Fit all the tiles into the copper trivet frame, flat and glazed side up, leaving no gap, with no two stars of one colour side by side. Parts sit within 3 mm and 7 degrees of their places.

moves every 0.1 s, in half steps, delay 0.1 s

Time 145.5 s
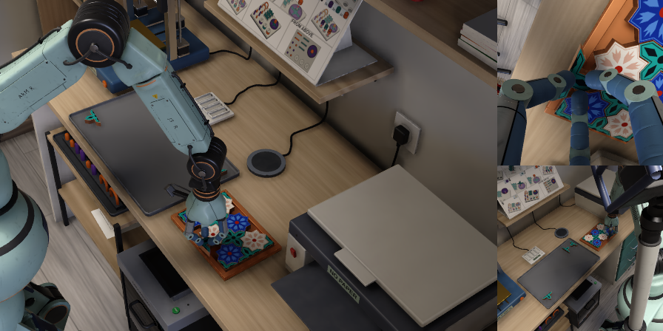C543 R486828537498600502585501553013t500486647i512507647m487507647e438694543

hold
R500500500499502498500
R500498500
hold
hold
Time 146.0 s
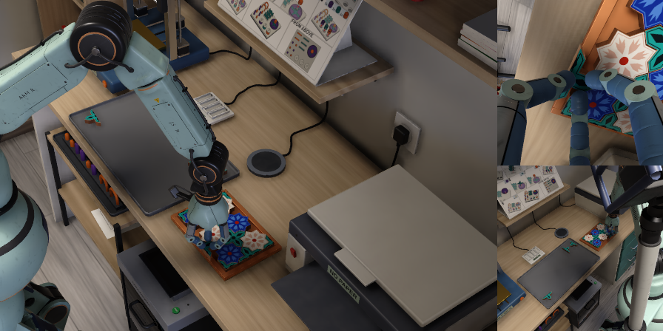C543 R486828537498600502586501550013t500486647i512507647m487507647e438694543

hold
R500506500
R499512498501498502500
R502512499
R505508501502500499500
R506504506
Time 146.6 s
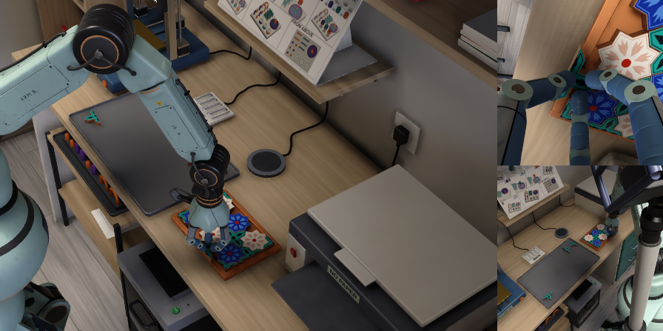C543 R487830537498600502586500551013t500486647i512507647m487507647e440696542

R509500506
R511500507
R512502509
R510502508
R508502505
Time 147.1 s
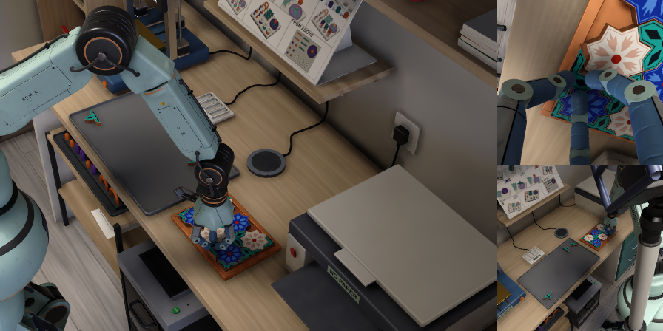C543 R489831539498600503586500551013t500486647i512507647m487507647e441697543

R504504502
R501506502
R500508500
R500508500
hold
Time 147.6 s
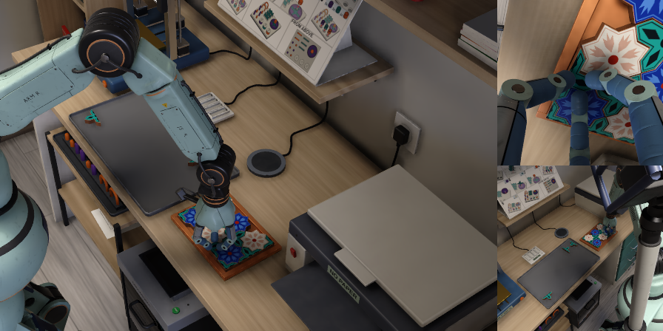C543 R490832539498600503586500551013t500486647i512507647m487507647e442698544

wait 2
Rt500506498i493496496m507497497
Rt500502498i498498497m503499498
R500498500t500498499i502501499m499501499
R502496499t500496500i504502500m497502500
R500490500t500496500m497503500
